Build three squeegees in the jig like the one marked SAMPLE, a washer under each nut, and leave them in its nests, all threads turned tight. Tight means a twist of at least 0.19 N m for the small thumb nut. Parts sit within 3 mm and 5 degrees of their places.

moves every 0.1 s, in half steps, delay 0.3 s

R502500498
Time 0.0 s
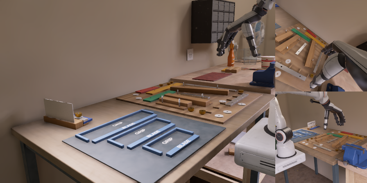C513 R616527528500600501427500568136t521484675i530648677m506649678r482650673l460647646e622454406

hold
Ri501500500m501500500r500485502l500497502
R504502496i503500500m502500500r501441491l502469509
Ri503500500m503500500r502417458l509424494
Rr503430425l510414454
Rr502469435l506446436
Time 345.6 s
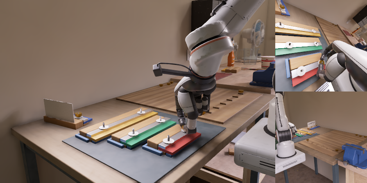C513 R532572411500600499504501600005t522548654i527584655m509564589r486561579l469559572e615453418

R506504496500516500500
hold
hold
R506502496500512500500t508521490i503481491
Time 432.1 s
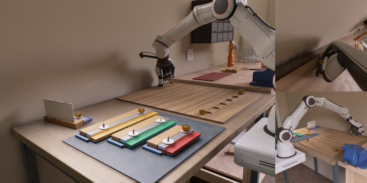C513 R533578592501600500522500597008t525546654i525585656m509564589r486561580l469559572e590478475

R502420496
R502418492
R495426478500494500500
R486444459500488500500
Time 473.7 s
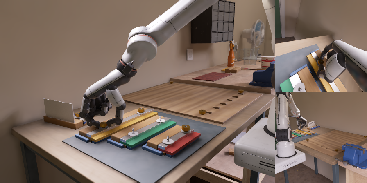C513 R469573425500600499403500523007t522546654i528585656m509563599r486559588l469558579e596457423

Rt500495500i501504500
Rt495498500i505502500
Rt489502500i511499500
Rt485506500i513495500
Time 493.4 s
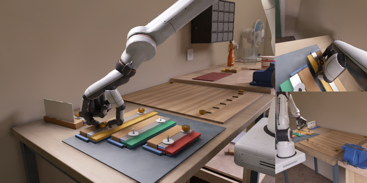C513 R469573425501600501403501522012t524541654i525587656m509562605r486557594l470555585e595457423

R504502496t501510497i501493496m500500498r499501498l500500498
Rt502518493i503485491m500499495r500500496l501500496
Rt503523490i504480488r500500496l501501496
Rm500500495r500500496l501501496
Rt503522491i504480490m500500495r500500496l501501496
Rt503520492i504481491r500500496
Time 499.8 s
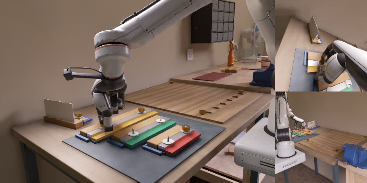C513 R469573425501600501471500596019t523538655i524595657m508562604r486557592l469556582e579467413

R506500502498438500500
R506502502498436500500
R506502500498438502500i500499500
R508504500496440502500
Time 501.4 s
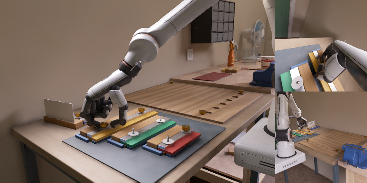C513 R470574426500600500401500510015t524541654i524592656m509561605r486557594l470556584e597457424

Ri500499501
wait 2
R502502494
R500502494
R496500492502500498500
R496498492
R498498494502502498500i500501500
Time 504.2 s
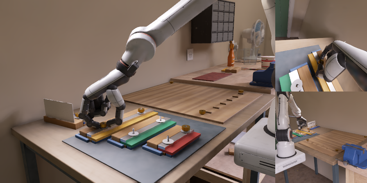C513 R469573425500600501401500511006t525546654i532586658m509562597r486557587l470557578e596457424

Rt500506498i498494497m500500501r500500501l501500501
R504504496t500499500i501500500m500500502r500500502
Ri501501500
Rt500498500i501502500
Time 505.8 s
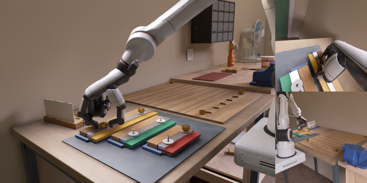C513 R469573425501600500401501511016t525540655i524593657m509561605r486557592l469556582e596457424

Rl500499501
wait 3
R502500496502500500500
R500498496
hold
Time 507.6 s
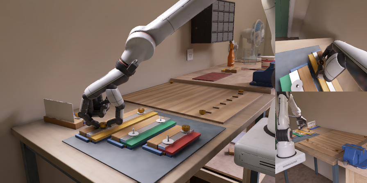C513 R468572425501600501401501511010t524543655i526586657m509562606r486557594l469555584e596457424

Rt502521491i504482489m500499495r500500496l501501496
Rt502522490i504480488m500500495r500500496
Rt503522490i504479489m500500495r500500496l501501496
Rm500500496r500500496
Rm500500496r500501496l501501497
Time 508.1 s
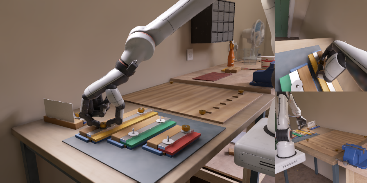C513 R468573425501600501401501511006t525545654i527583656m509562601r486557591l470556581e596457424

Rm500500496r500501496l500501497
Rt503522490m500500496r500501496l500501497
R504500498500502500500m500500496r500501496l500501497
R504502498500510500500
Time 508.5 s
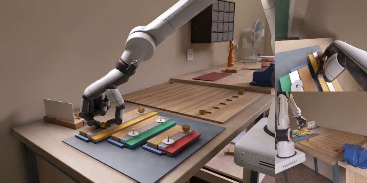C513 R468572425501600501401501511006t524545654i525583656m509562596r486558586l470557577e596457424

R504502496502518500500m500501497r499501497l500501498
R506500496502522500500
R506500498500524500500m500502498r499502498
R506502498500524500500
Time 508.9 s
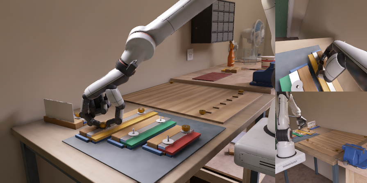C513 R468573425501600500401501515006t524546654i526583656m509562591r486559582l469559574e596457423

R504500498502524500500
R504500498502524500500
R504500498502524500500
R506500498502524500500
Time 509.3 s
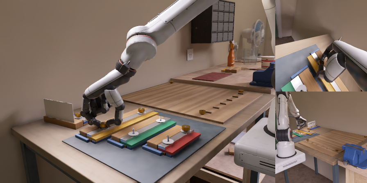C513 R468572425501600500405501532006t521546654i526583656m509564589r485560580l469559573e595458422

R506502498502524500500
R506502500502518500500t510522490i504480489r500501499
R506500500500512500500
R506500500500510500500
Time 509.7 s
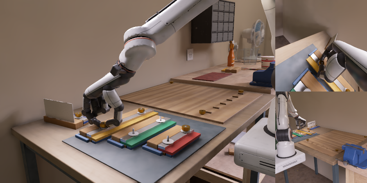C513 R469572425501600501412500548006t519546654i526583656m509564589r485560580l469559573e594458420

R504500500500500500500
hold
Rt511522489
hold
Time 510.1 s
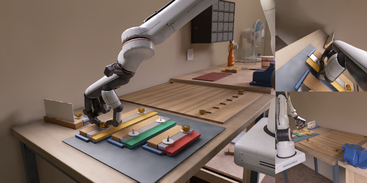C513 R469572425501600501416500554006t519546654i526583656m509564589r486561579l469559573e593458420

hold
R504502500t509519491i503483491
Rt504508497i501492497
Rt499500500i499500500
Rt500499500i499501500
Rt501499500i500502500
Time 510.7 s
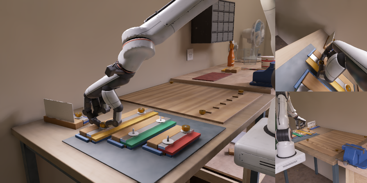C513 R468572425501600501415500552007t520545654i527583656m509564589r486561579l469559573e593458420

Rt501498500i500502500
Rt501496500i499504499m500500501r500500501l500500501
Rt503494500i499508499m500499507r500499502l500500504
R504492498t503496500i498508499m500499508r500497509l501497507
R504478498t503500500i499504500m500500508r500498506l501498505
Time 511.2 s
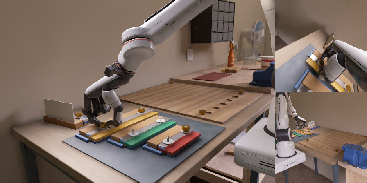C513 R469573425501600501415500553011t519543654i526586657m509564589r486561579l469559573e593459420

R504458498500500502500m500500508r500496506l502496505
R504444498t502502501i500499501m500499507r500498505l501498504
R506432500m500499506
R508426508500500500500t501499500i500501500m500500503r500500503l500500502
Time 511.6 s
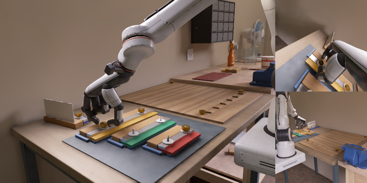C513 R469569425500600501415500553019t523539654i524594656m509563598r486558587l469557579e595458420

R517436529498504500500m500500502r500501502l500501502
R528454551498508500500r500501502
R539474578500514500500t500499500
R548488596500516500500
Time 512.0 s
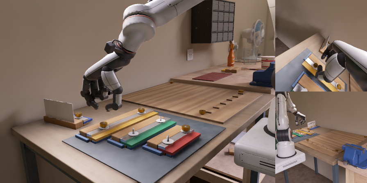C513 R469554426499600500415499553017t524540655i524594656m509562605r486556592l470555583e603455422

R553496608500518500500
R555500612502520500500
R555502612502520498500
R555502612502520498500
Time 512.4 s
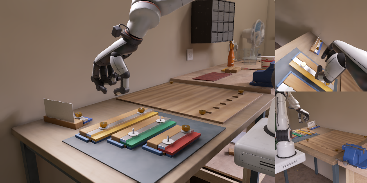C513 R478549445499600499421500562019t524538655i524595656m509562605r486557593l469556584e611453425

R555500616502520498500
R553500614502520500500
R553500614502520500500
R555500614504520498500
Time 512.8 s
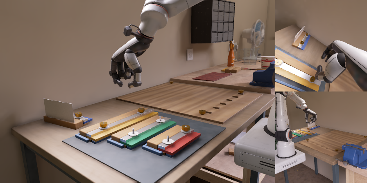C513 R489549470499600499431500573019t524538655i524595656m509562605r486557593l469556584e617452427

R555500614504520498500
R555502614504520500500
R555502614502520500500
R555500616502520498500
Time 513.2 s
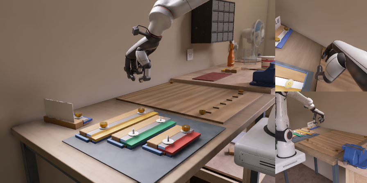C513 R499549492499600499441501581019t524538655i524595656m509562605r486557593l469556584e618452428

R555500616504520498500
R555502614504520500500
R555502614504520500500
R555500616504520500500
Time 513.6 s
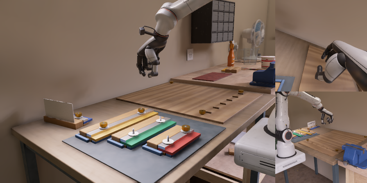C513 R511549520499600498455501589019t524538655i524595656m509562605r486557593l469556584e615453433

R553502614502520498500
R555502616502520498500
R555502616504520500500
R555502616504520500500
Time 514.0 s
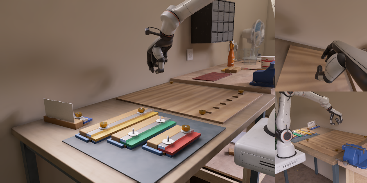C513 R523549545499600499469501595019t524538655i524595656m509562605r486557593l469556584e610455442

R555502616504520498500
R555502614504520498500
R553502614504520500500
R553504612504520500500
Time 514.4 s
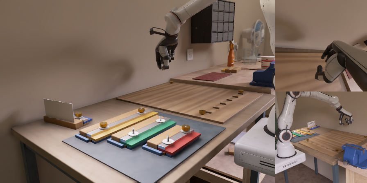C513 R534549570499600498483502599019t524538655i524595656m509562605r486557593l469556584e606460455

R550512604504518500500
R544520590504516500500
R531534565504512498500
R522548543504508498500
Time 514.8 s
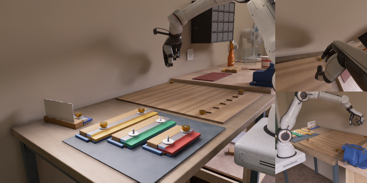C513 R545549595499600499498501600019t524538655i524595656m509562605r486557593l469556584e603469471

R509564520
R504570504
R500562496502500500500
R500548496
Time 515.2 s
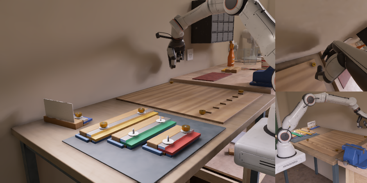C513 R551557609500600499505501600019t524538655i524595656m509562605r486557593l469556584e601476480

R500532496
R502518496
R502506496
hold
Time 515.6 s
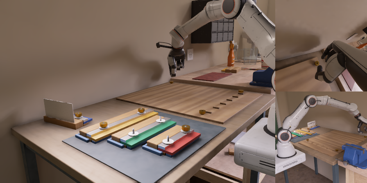C513 R551569609500600499505501600019t524538655i524595656m509562605r486557593l469556584e600478481

hold
hold
hold
hold
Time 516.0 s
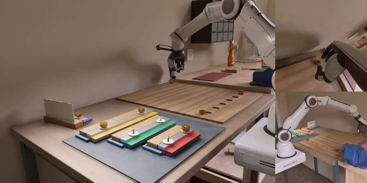C513 R551571609500600500505500600019t524538655i524595656m509562605r486557593l469556584e600478481

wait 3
R502506500
R500514502
R500522504500500498500
R500526504
R500526502
R502522500
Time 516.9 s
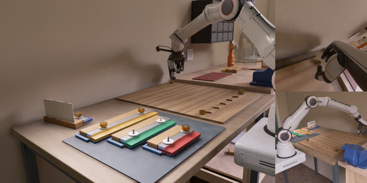C513 R551574610500600499505501600019t524538655i524595656m509562605r486557593l469556584e599479483

R502514498
R504508496502500498500
R502504496
hold
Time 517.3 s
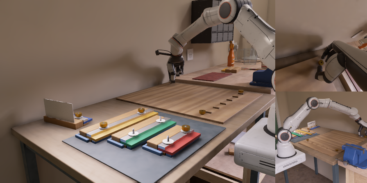C513 R551578611500600499505501600019t524538655i524595656m509562605r486557593l469556584e599481485

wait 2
Ri500500501
hold
R500500496
hold
Ri499501500
hold
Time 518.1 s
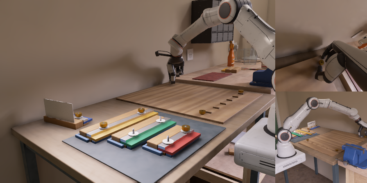C513 R551578611501600500505500600019t524538655i524595657m509562605r486557593l469556584e598481484

hold
R502502496
hold
Rt500505500i500495500
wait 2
Rt500502500i500495500
hold
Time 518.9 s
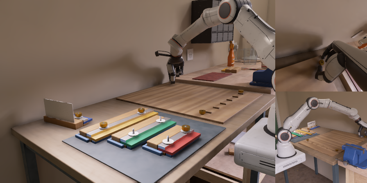C513 R551579611501600500505500600014t524542655i524592656m509562605r486557593l469556584e598481484

Rt500501500i501495500
Rt500503500i501495500
Ri501495500
Rt500500499i500499499
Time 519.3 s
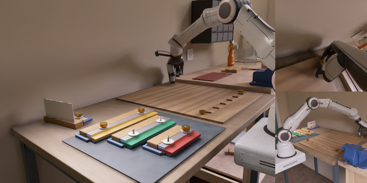C513 R551579611501600500505500600010t524544655i525588657m509562605r486557593l469556584e598481484

Rt501503498i501497498m500500496r500501497l501500497
Rt501506497i501494497m500499495r500500496l501501496
R502502496r500500496
Rt501507498i501493498m500500495r500500496l501501496
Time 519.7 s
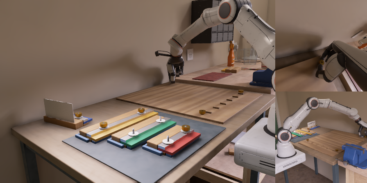C513 R551579611501600500505500600009t524544654i525587656m509562605r486557593l470556584e598481484

Rm500500495r500500496
Rr500501496l501501497
Rm500500496r500501496l500501497
Ri501493497m500500496r500501496l500501497
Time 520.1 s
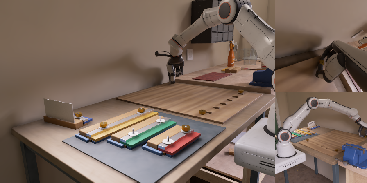C513 R551579611501600500505500600007t525545654i526586656m509562597r486557587l470557579e598481484

hold
Rm500501496r499501497l500501497
R502502496
hold
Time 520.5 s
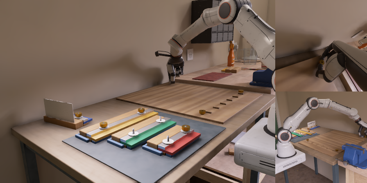C513 R551579611501600500505500600007t525545654i526586656m509561593r486558583l470558575e598481484

R502500496m500502499r500502499
R502498496
R502488496
R502474496t501506498i500494498r499502499l500500499
R502456498500500502500t501504499i500497499
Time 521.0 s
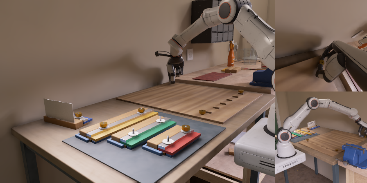C513 R551579611501600500505500600008t525545654i526585656m509564589r486560580l469559573e598481484

R502440498t501503499m500499501r499500500l500500501
R502430492500498502500m500499502r500499501
R499428482t500503499r500499502l501499502
R494438464500494500500m500500502
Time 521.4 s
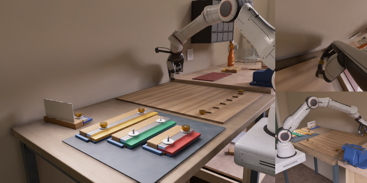C513 R550570611501600500505500600009t525545655i525586657m509564589r485561580l468559572e599479483

R485454439498488500500
R478472413498482500500
R471488393500478500500t501504498
R467496380500476500500t501505498i501495498m500500499r500500499l501501499
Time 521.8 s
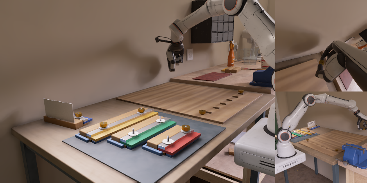C513 R548557604500600500500500600009t525545655i525586657m509563592r485560582l469558574e602472475

R467500376498476500500t501506498m500500498r500501498
R467500374498476502500i501494497l500501499
R467500376496476502500t501507498i501493497m500500498
R465500374496476500500l500500499
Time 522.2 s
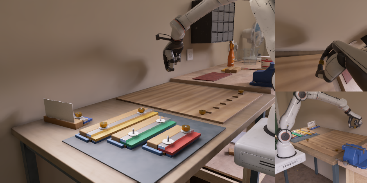C513 R541555579500600501483499599008t525545654i525586657m509564591r485560581l469559573e607461458

R465500374496474500500i501492497r500500499
R465500374496474500500
R467500378496476500500t500507497
R465500376496476500500
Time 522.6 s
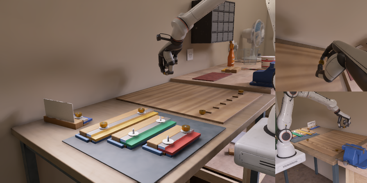C513 R534555552500600501465499594008t525545654i525585656m509563589r486561580l468559572e613455442

R465500374496476502500
R465500374496474502500
R465500374496474500500
R465500374496474500500
